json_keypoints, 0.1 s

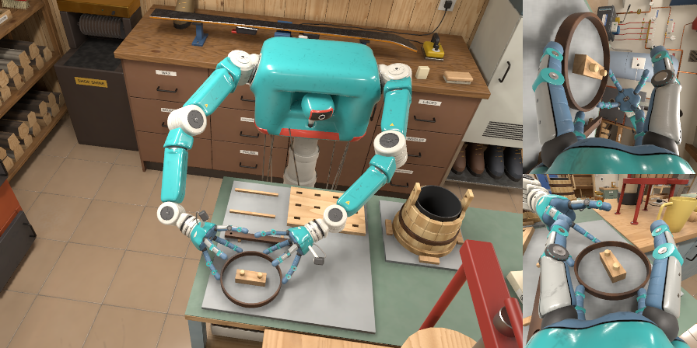R 667 -223 87, 44 88 -16, 59 -41 -70, 126, tips 0 -73 123, 73 0 123, 0 79 120, -73 0 123. L 667 -113 84, 49 -81 -31, 72 17 68, 126, tips 0 73 123, 79 0 120, 0 -73 123, -73 0 123. Base. Camera 1365 -138 1060, -73 -2 -69, -7 100 5
{"right": {"points": [614.4, -329.5, 105.4, 624.4, -193.2, 137.6, 710.1, -253.7, 35.9], "thumb": [0.0, -72.8, 123.4], "index": [72.6, 0.0, 123.1], "middle": [0.0, 79.0, 120.3], "ring": [-72.8, 0.0, 123.4]}, "left": {"points": [608.2, -15.2, 121.0, 719.3, -100.3, 133.1, 614.6, -125.7, 34.4], "thumb": [0.0, 72.8, 123.4], "index": [78.8, 0.0, 120.3], "middle": [0.0, -72.8, 123.3], "ring": [-72.7, 0.0, 123.2]}, "base": [0.0, 0.0, 0.000]}

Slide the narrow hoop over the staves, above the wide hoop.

{"right": {"points": [614.0, -327.3, 136.0, 623.9, -191.8, 168.0, 708.1, -249.6, 68.2], "thumb": [0.0, -71.9, 123.4], "index": [72.4, 0.0, 123.1], "middle": [0.0, 69.0, 124.3], "ring": [-72.7, 0.0, 123.4]}, "left": {"points": [608.0, -17.3, 151.6, 718.6, -103.0, 164.3, 613.7, -128.5, 65.9], "thumb": [0.0, 72.7, 123.4], "index": [68.8, 0.0, 125.3], "middle": [0.0, -72.4, 123.5], "ring": [-72.7, 0.0, 123.3]}}
